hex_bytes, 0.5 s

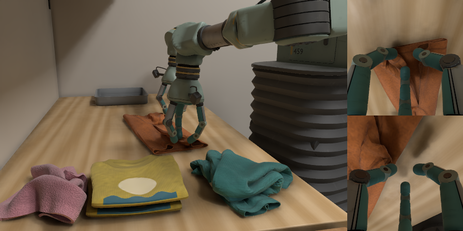R -3 251 1073, -8 100 -3, 93 9 37, 31, tips 0 -24 147, 20 12 147, -20 12 147. L 20 254 793, -9 100 -3, -74 -9 -67, 31, tips 0 23 147, 20 -11 147, -20 -12 147. Base. Camera 289, 0 24 97, 100 0 0

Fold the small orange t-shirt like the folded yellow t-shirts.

9287F36D07A67FA803BD78007F180080F8028007E680B80185F7DB696871827896BE180080F8008087F48007ED7F5801800800800
